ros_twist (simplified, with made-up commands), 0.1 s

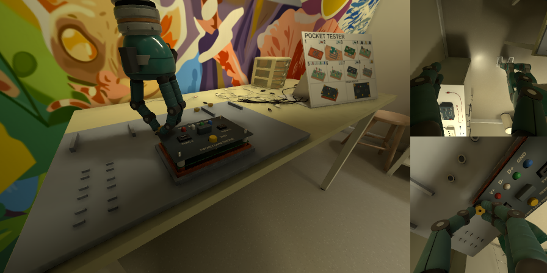R 445 -107 76, -2 -3 -100, -76 -65 3, 9, tips 0 -13 145, 12 12 147, -12 12 146. L 338 506 386, 0 0 -100, 0 -100 0, 126, tips 0 75 145, 12 -74 147, -12 -74 147. Base. Head -31 31. Camera 175 -47 205, 73 -44 -51, -52 -86 0

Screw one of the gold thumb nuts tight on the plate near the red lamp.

right_twist: {linear: {x: 0.005, y: -0.004, z: -0.001}, angular: {x: -0.01, y: 0.01, z: -2.21}}
right_gripper: {position: 0.000}
right_thumb: {thumb_x: 0.000, thumb_y: 0.000, thumb_z: 0.000}
right_index: {index_x: 0.000, index_y: 0.000, index_z: 0.000}
right_middle: {middle_x: 0.000, middle_y: 0.000, middle_z: 0.000}
left_twist: {linear: {x: 0.000, y: 0.000, z: 0.000}, angular: {x: 0.00, y: 0.00, z: 0.00}}
left_gripper: {position: 0.126}
left_thumb: {thumb_x: 0.000, thumb_y: 0.000, thumb_z: 0.000}
left_index: {index_x: 0.000, index_y: 0.000, index_z: 0.000}
left_middle: {middle_x: 0.000, middle_y: 0.000, middle_z: 0.000}
cmd_vel: {linear: {x: 0.000, y: 0.000}, angular: {z: 0.00}}
head: {pan: 0.00, tilt: 0.00}
